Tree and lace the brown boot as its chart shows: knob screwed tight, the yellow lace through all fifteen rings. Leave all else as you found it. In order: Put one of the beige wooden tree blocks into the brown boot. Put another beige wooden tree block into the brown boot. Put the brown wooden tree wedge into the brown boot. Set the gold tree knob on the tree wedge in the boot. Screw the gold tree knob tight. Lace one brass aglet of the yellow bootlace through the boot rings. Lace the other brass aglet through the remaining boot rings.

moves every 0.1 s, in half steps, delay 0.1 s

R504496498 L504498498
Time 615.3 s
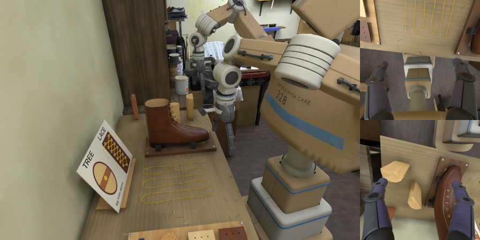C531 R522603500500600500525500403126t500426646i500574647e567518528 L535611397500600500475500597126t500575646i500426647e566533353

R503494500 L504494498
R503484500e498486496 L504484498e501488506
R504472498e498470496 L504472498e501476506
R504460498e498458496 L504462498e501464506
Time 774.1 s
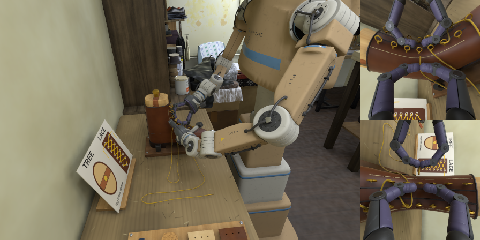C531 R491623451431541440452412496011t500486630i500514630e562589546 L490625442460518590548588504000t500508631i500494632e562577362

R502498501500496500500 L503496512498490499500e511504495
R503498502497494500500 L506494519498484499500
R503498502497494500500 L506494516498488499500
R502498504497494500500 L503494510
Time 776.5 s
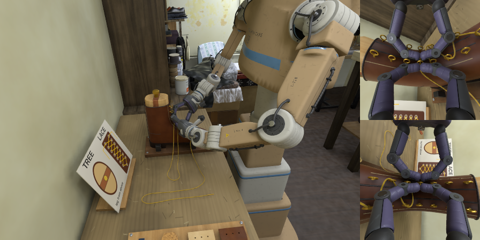C531 R492624451435539434452412495000t500493631i500507631e560588549 L491624449452519586549587507000t500508631i500494632e566579363

Rt500502497i500494496
Rt500505495i500490492
Rt500507495i500489492
Ri500489493
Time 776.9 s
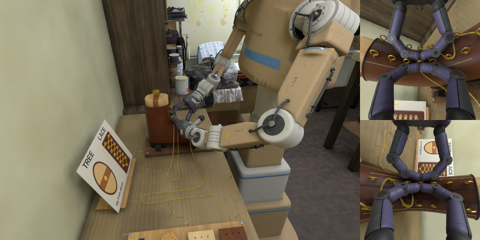C531 R491624451435539434452412495000t500492630i500506631e560588549 L491624449452519586549587507000t500508631i500494632e566579363

Rt500505498i500493496 Li500510494
Rt500503498i500494497 Lt500496497i500507495
Lt500502498i500500497
Lt500507500i500493499
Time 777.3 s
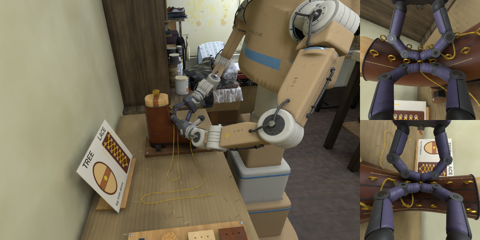C531 R491624451435539434452412495000t500492630i500507631e560588549 L491624449452519586549587507000t500508631i500494632e566579363

Lt500508500i500490499
hold
hold
hold
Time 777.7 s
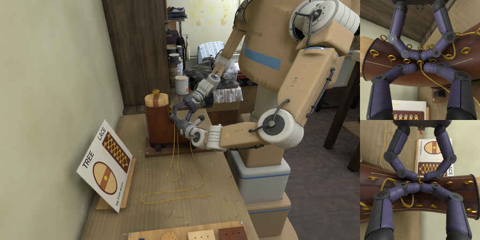C531 R492624451436539434452412495000t500492630i500506631e560588549 L491624449452519586549587507013t500516630i500485630e566579363

hold
R504496508 L511492498
R508494520498500499500 L522488496
R513490527497502490500 L530484497
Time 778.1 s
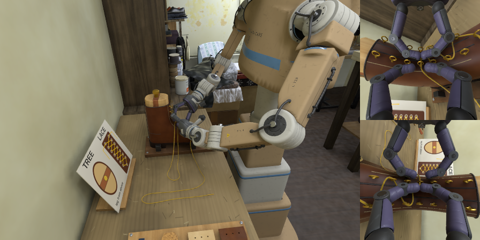C531 R492624453436539434452412495000t500492630i500506631e560588550 L492623449452519586549587507015t500516630i500484630e567579362

R515488528497506480500 L532480501502502501500
R515486528496510468500 L526484511502508501500
R516486529493512458500e483484527 L517488527504512501500
R515484528493514455500t500504498i500493496 L511490540506514502500
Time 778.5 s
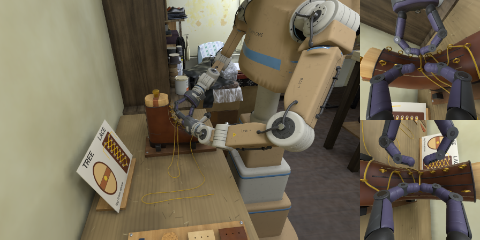C531 R495622458440548436437423501000t500492630i500506631e561586556 L498620450455519588549587506015t500516630i500484630e570579358

R515484528493514455500t500505497i500492495 L507492542504514501500
R512488524495510467500t500506497i500491494 L504494540503514502500
R508492516496506478500t500506496i500490493 L500496537503512502500
R504496508499502487500i500491494 L497500528
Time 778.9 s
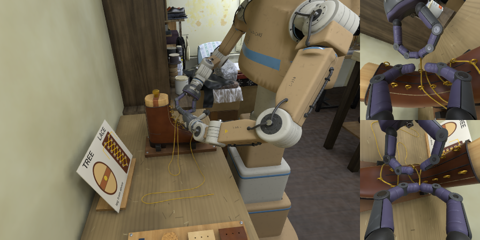C531 R498620464450561438418444511000t500492630i500506631e557583560 L499619459464515592548588505015t500516630i500484630e565579363

Rt500504497i500493495 L492502519500502500500
Rt500503498i500494496 L495502511
hold
hold
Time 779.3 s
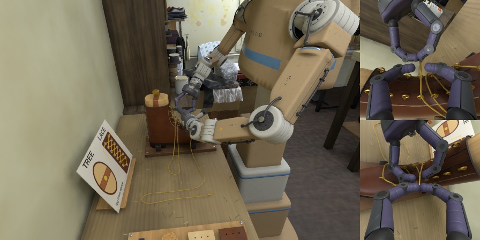C531 R498620465452563439416447512000t500492630i500506631e556582561 L498620463466514593548588504015t500516630i500484630e562580368

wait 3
L502496501
hold
hold
L501500498t500497500i500502501
L501502496t500494500i500505501
Li500505500
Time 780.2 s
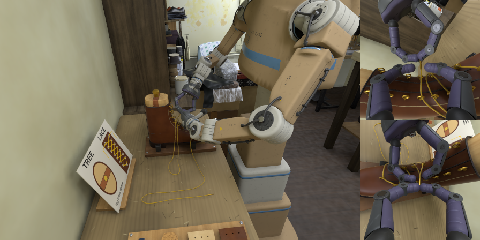C531 R498620465452563438416447511000t500492630i500506631e556582561 L497620463466514593548588504015t500516630i500484630e562580368

Lt500496500i500506500
Lt500497500i500506500
Lt500497500i500505500
Lt500496500i500506500
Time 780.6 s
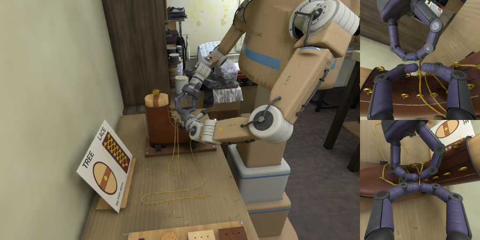C531 R498620465452563438416447511000t500492630i500506631e556582561 L497620463466514593548588504003t500510630i500490631e562580368

Lt500496500
Lt500498499i500501499
R503496500t500502499i500495497 Lt500497497i500507496
Rt500501500i500498499 Lt500495496i500509494
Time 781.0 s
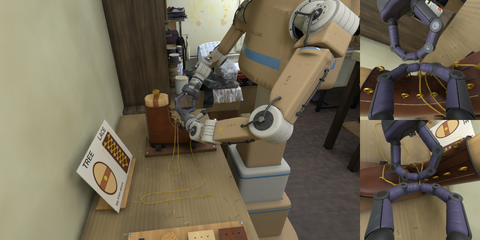C531 R498620465452563439416447511000t500492630i500506631e556582561 L497620462466514593548588504000t500507631i500493632e562580368

Rt500499500i500501500 Li500510494
Rt500497500i500504500 Lt500494496i500510494
Rt500493500i500508500 Lt500495497i500509495
Rt500495500
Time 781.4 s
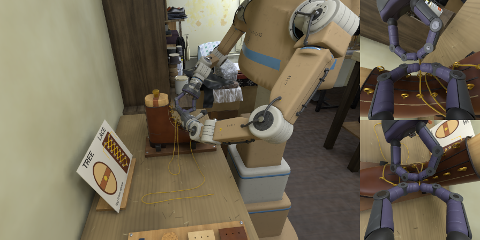C531 R498619465452563438416447511000t500491630i500507631e556582561 L497620462466514593548588504000t500508631i500493631e562580368

hold
hold
R503498502
R508496513
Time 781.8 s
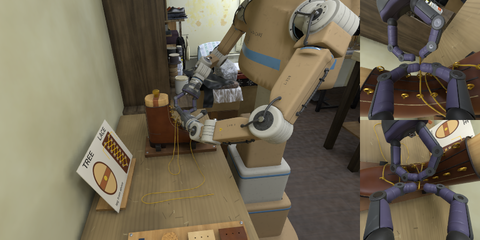C531 R498619465452563438416447511011t500486630i500514631e556582561 L497620462466514593548588504000t500508631i500494632e562580368

R510492524500500503500 L503496500
R507494517499492514500 L504494498498492503500
R499496504498480530500 L504494495493480507500
R494496495495466545500 L503492490488466513500
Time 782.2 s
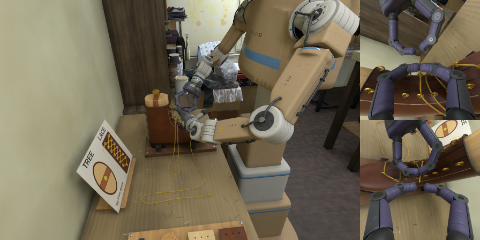C531 R499619468451560437418443509012t500486630i500514631e558582564 L497620462464515592547588504000t500508631i500494632e563580368

R489496492489458553500 L503488485483456517500t500494496i500510494
R484498491483452554500 L502486484480448520500i500511493e563530508
R482498487479450554500 L502488484479446522500t500492495i500513492
R479496485475450551500 L501488486480444520500t500492494i500514491
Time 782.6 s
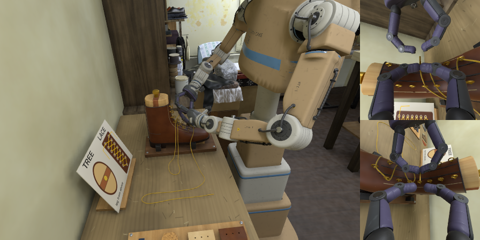C531 R496618466454537419444418494012t500486630i500514631e560580568 L497618459437519575535594506000t500508631i500494632e575585366

R480494483476456544500 L498490486482450519500t500491494i500515490
R474498484479468532500 L489496485486464512500t500490493i500517489
R469500485486482522500 L478500486493478507500
R480500490 L483500490496488505500t500491494i500515490
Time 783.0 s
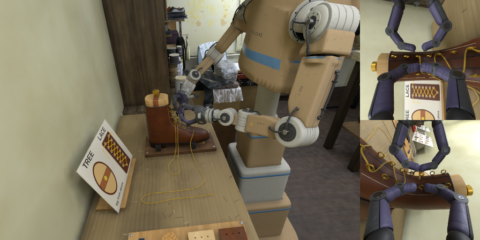C531 R491617462475510404476403496012t500486630i500514631e549579559 L494617455413518546521598503000t500508631i500494632e586592377

R495498496498498503500 L495496496t500494496i500510494
Lt500495496i500509494
hold
hold
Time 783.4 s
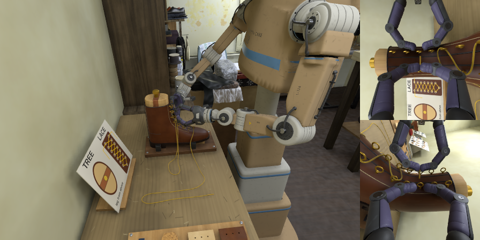C531 R489618461478505403481402499012t500486630i500514631e546578555 L492617454411517542519598502000t500508631i500494632e586593380

hold
R501496498 L494498501500496500500
R501496498 L492496504502494501500
R500496500501498498500 L494496505
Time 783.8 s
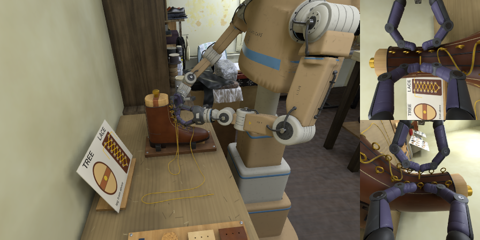C531 R489618461478506403481402499012t500486630i500514631e546578555 L491617454410517540519598502000t500508631i500494632e586593381

L498498506
R501496498500498500500 L500498507
R501496498500498500500 L500498507
L497498510
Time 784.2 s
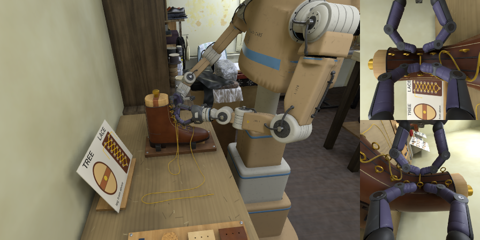C531 R488617461479506402480402498012t500486630i500514631e545578555 L490617456409516539519598503000t500508631i500494632e585593384

R502498501 L497498515
L498498513
L500496510
hold
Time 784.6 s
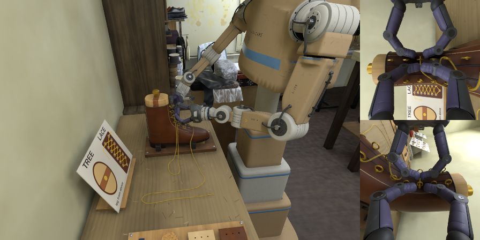C531 R488618461479506402480402498012t500486630i500514631e545577555 L489617458409516539519598503000t500508631i500494632e584593387

hold
hold
hold
Rt500506500i500494500 L503498500
hold
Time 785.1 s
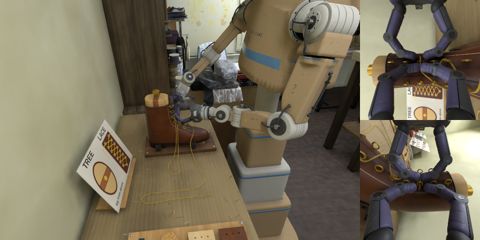C531 R488618461479506402480402498012t500486630i500514631e545577555 L489617459409516539519598503000t500508631i500494632e584593387

Rt500506500
Rt500504499i500494499
Rt500504500i500495500
Rt500500499i500498499
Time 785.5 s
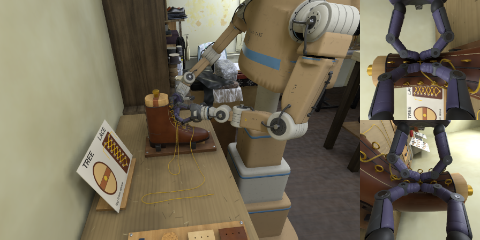C531 R488618461479506402480402498000t500492630i500507631e545577555 L489617459409516539519598503000t500508631i500494632e584593387

Rt500502497i500495496
Rt500505495i500491493
Rt500506495i500490493
Rt500508494i500487491 Lt500496497i500507495
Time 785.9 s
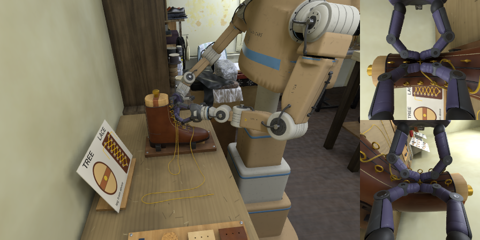C531 R488618461479506402480402498000t500492630i500506630e545578555 L489617459409516539519598503000t500508631i500494632e584593387

Rt500509494 Lt500501498i500500497
Rt500510493i500485490 Lt500506500i500493499
Lt500508500i500491499
Li500491501
hold
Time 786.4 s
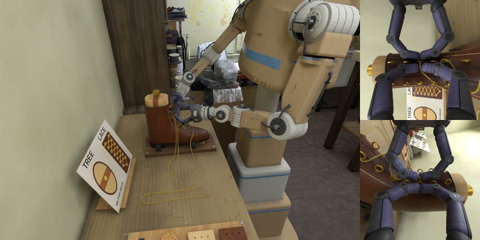C531 R488618461479506402480402498000t500492630i500507630e545577555 L489617459409516539519598503006t500513630i500490630e584593387

hold
Li500499500
R501498506 L509496501
R496498516 L518494506
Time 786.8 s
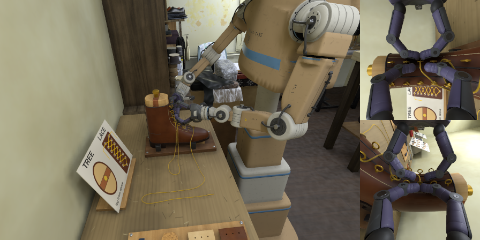C531 R488618461479506402480402498000t500492630i500507630e545577555 L489617459409516539519598503015t500516630i500484631e584593387

R493498530502506497500 L529492511
R492498541508518489500 L534490517502502501500
R499496549511530481500 L530488527504512501500
R509494553513540475500e563502570 L522488538508526503500
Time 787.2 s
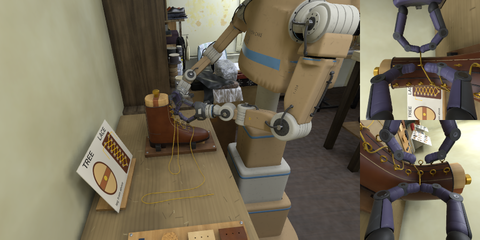C531 R486618469471512405474404496000t500492630i500506630e548577560 L495616463410516541519598504015t500516630i500484631e587594388

R518490554515546472500e569496569 L515490545512538504500
R527484551517546470500e567494558 L510492551514544505500
R535480547517546470500e559492548 L509490556514548505500
R540476541514542473500 L509490556515548503500
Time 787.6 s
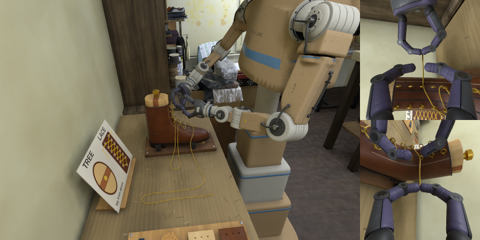C531 R490616482446532422452412497000t500492630i500506630e562577575 L498614474425508565517598507015t500516630i500484631e582592383

R541474539514536478500 L509490556515548503500
R541474539511532481500 L509490556514548505500
R535478537508522486500 L505490551512544504500
R523486534 L501492543509536501500
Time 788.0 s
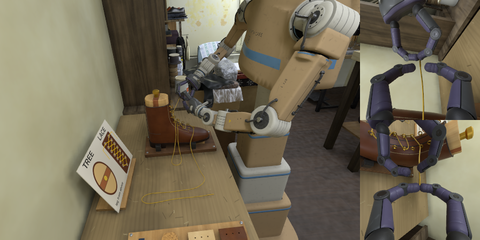C531 R498612491435548441438421504000t500492630i500506630e571574582 L501612487452498587517598512015t500516630i500484631e569588385

R511492523 L495494531504522501500
R506494509 L490494520502510501500
L493496510
hold
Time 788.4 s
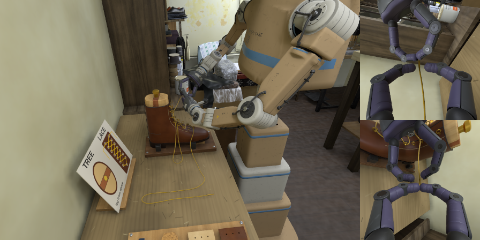C531 R500611496435549443437422505000t500492630i500506630e574571586 L499611494464495593518597513015t500516630i500484631e560584392

hold
hold
hold
Lt500495500i500505500
L504496498
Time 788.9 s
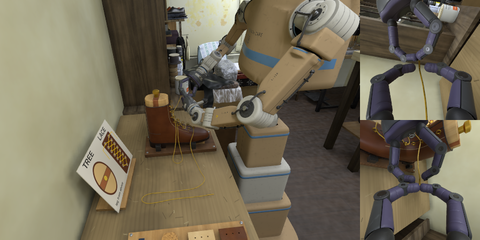C531 R500611496435549443437422505000t500492630i500506630e574571586 L499611494464495593518598512015t500516630i500484631e560584393

Lt500495500i500505500
Lt500496500i500505500
L502496497t500497500i500505500
Lt500497500i500505500
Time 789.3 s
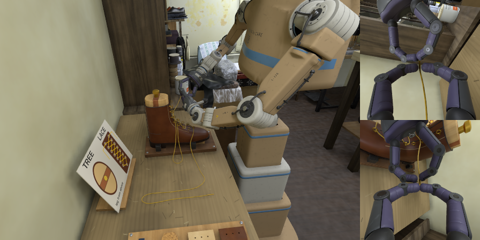C531 R500611496435549443437422505000t500492630i500506630e574571586 L499611494464495593518598512003t500510630i500490631e560584393

Lt500496500i500505500
Lt500496500
Lt500498498i500505497
Lt500494495i500511493
